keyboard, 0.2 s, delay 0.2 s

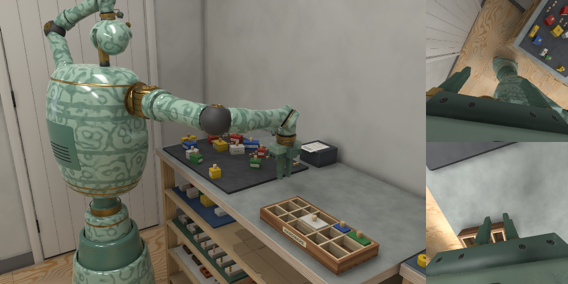R 246 579 1239, 0 100 0, 86 -1 52, 26. L -451 195 1774, 6 100 7, 77 0 -64, 110. Base. Camera 680, 0 34 94, 100 1 0

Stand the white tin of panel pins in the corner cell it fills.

R> a25 w51 q1
